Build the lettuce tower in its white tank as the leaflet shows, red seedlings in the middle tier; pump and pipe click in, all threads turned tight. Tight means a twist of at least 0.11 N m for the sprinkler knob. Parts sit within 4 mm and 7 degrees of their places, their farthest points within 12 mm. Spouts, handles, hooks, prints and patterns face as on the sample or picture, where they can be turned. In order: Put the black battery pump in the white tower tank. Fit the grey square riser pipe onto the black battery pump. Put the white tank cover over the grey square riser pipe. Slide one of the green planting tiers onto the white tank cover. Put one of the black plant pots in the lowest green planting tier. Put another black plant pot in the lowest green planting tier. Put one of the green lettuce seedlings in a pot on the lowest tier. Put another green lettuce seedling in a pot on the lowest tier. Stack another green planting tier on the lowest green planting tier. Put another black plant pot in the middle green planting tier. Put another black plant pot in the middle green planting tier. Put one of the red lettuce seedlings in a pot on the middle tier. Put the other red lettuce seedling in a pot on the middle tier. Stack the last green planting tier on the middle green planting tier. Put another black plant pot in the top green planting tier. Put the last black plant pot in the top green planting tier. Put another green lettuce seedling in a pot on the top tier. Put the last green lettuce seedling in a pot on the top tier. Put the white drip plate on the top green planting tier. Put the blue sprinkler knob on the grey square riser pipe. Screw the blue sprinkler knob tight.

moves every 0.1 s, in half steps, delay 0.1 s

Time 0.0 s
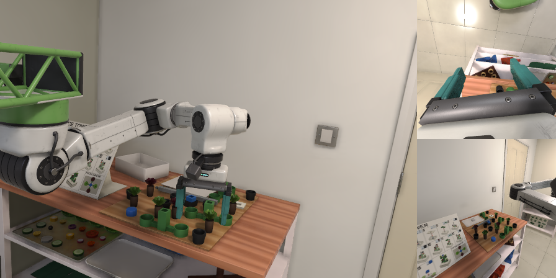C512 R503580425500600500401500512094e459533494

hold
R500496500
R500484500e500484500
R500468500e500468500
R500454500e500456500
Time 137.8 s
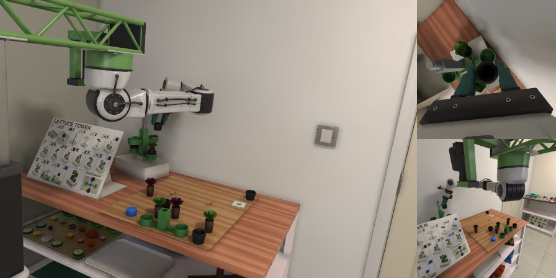C512 R436571664471587540582500558044e488526569

R485534524
R498520506
hold
hold
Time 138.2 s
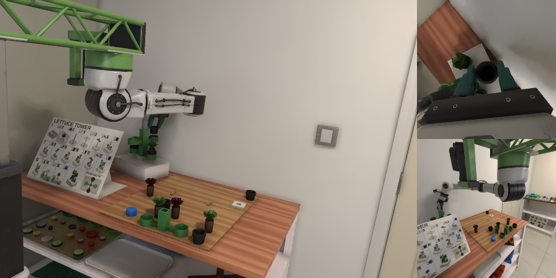C512 R432576669471587541582500558044e485529571

hold
hold
R500500500
R500506500
R501516498
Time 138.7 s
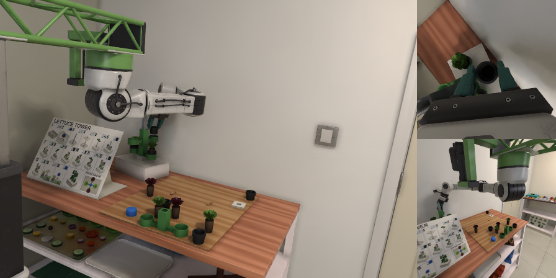C512 R432576669471587541582500558044e486529571

R501526498
R501532498
R500532500
R500526500
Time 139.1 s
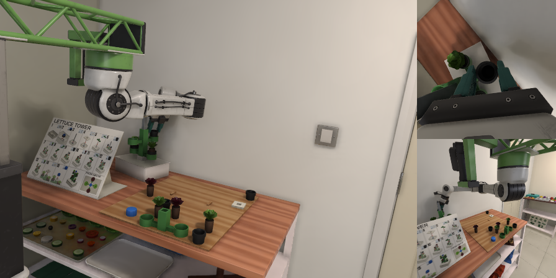C512 R433582669471587541582500558044e486532571

R500514500
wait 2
R498500499
hold
R500500500500500500512
hold
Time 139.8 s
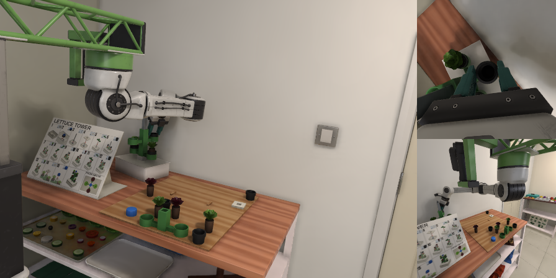C512 R432585669471587541582500558044e485534571

hold
hold
hold
hold
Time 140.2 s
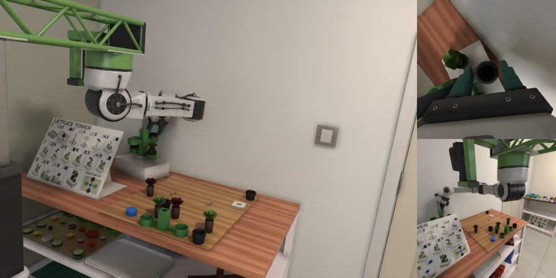C512 R433585669471587541582500558056e485534571

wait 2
R503486492
R509472484498500499505
R520454472498502499500
R529446459497502498500
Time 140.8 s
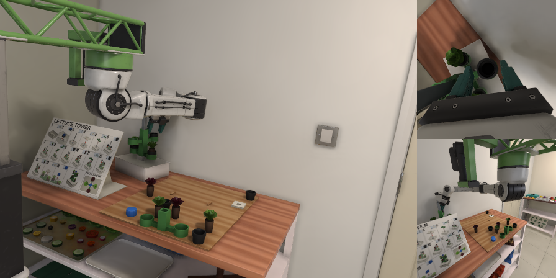C512 R434580666472587541582500557060e488530568

R547454437495504497500
R556472420492506497500
R559494409492506497500
R555508404493506495500
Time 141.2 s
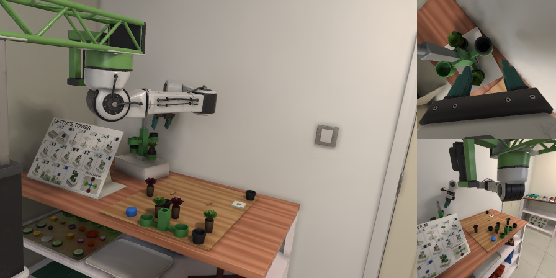C512 R445573650475589538584500554061e499525556

R552518402493506495500
R547522399491506496500
R541526397491506496500
R535528398491506496500
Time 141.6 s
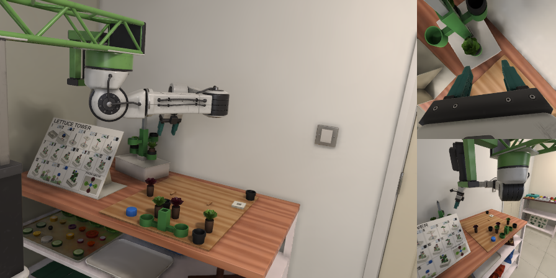C512 R454577632480591535586500551061e507524542

R531532397491506496500
R527534396491506496500
R523534394492506497500e520512416
R522536396492506497500
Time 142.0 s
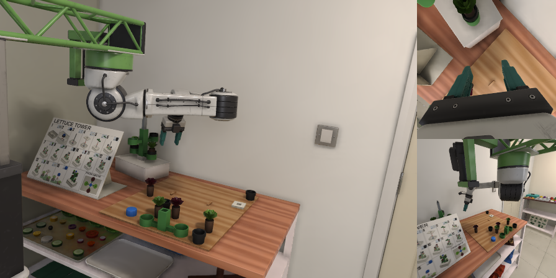C512 R461584610484594531589500546061e514523524

R518536395491506496500
R515538396491506496500
R514538397491506496500
R512540396491506496500
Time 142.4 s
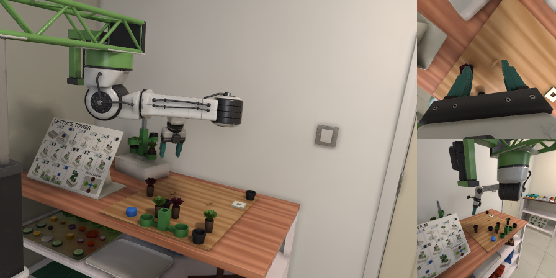C512 R465593585489596525591500542061e516526501

R511542398492506497500
R508544398492506497500
R506550401492506497500
R506554404492504497500
